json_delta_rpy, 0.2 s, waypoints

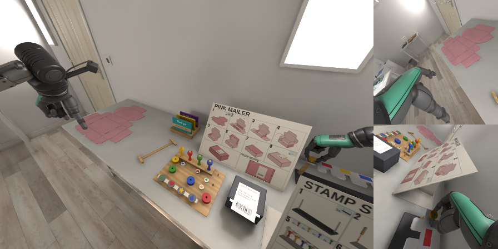R 562 -471 127, 0 0 -100, 58 81 0, 7, tips 15 33 124, 15 66 125, 6 44 71, -10 41 63, -21 39 57. L 427 452 327, 1 0 -100, -42 -91 -1, 96, tips 15 12 123, 24 -106 124, 6 -107 125, -10 -40 66, -21 -39 59. Base. Head 9 31. Camera 121 13 570, 80 13 -58, 15 -99 -1

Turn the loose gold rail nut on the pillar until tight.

{"right": {"position": {"x": -0.5, "y": 0.1, "z": 0.9}, "rotation": {"roll": 0.3, "pitch": 0.1, "yaw": -25.6}, "grip": 0.00, "thumb": {"thumb_x": 0.8, "thumb_y": 13.2, "thumb_z": -4.4}, "index": {"index_x": 1.8, "index_y": -13.7, "index_z": -3.9}, "middle": {"middle_x": 0.0, "middle_y": 0.0, "middle_z": -4.5}, "ring": {"ring_x": 0.0, "ring_y": 0.0, "ring_z": -4.3}, "little": {"little_x": -0.1, "little_y": 0.5, "little_z": -3.0}}, "left": {"position": {"x": 0.0, "y": -0.1, "z": 0.1}, "rotation": {"roll": -0.3, "pitch": 0.2, "yaw": 0.2}, "thumb": {"thumb_x": 1.8, "thumb_y": -0.3, "thumb_z": -0.4}, "index": {"index_x": 0.1, "index_y": 0.0, "index_z": 0.1}, "middle": {"middle_x": -1.3, "middle_y": 0.7, "middle_z": -0.1}, "ring": {"ring_x": 0.0, "ring_y": 0.0, "ring_z": 0.1}, "little": {"little_x": 0.3, "little_y": 0.0, "little_z": 0.0}}, "head": {"pan": -0.8, "tilt": -0.1}}
